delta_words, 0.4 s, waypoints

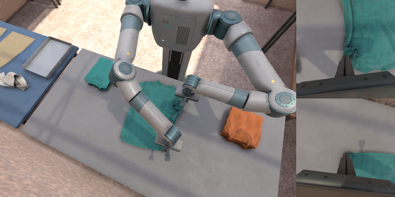R 48 932 91, -5 99 -13, -95 0 32, 2. L 171 903 365, 1 100 3, -95 0 32, 3. Base. Camera 979, -5 91 40, 100 6 0

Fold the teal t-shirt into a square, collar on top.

R right 3 down 3 near 1 tipaway 0 close 2 L right 4 down 5 near 2 tipaway 0 close 3 B500500500
